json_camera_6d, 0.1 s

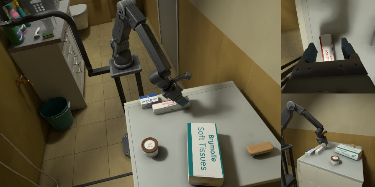R 192 14 972, 68 46 58, 18 66 -73, 72. Camera 1635, -14 -72 -68
{"arm": {"position": [0.192, 0.014, 0.972], "rotation": [0.714, -0.598, -0.364, 0.177, 0.657, -0.733], "gripper": 0.072}}

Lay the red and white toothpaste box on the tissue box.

{"arm": {"position": [0.172, 0.016, 0.972], "rotation": [0.714, -0.598, -0.364, 0.177, 0.657, -0.733], "gripper": 0.072}}
